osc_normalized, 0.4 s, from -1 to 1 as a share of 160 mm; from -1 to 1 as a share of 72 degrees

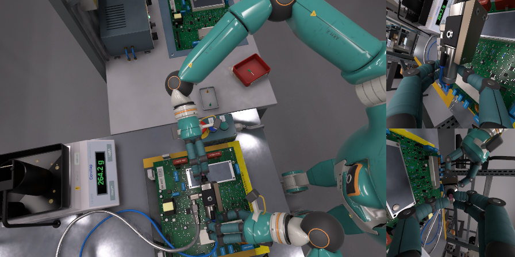R 548 -125 148, -4 95 -31, -2 31 95, 6, tips 0 -11 130, 12 12 131, -12 12 140. L 536 -10 118, 78 -21 -59, -62 -35 -70, 22, tips 0 21 145, 12 -18 146, -12 -20 146. Camera 571 -29 737, -4 -35 -93, -98 19 -3

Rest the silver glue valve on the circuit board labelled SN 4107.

[-0.003, 0.002, -0.001, 0.000, 0.000, 0.000, 0.50, 0.000, -0.063, 0.006, 0.000, 0.047, -0.006, 0.000, 0.050, -0.043, 0.000, 0.000, 0.000, 0.000, 0.000, 0.000, 0.88, 0.000, 0.000, 0.000, 0.000, 0.000, 0.000, 0.000, 0.000, 0.000]
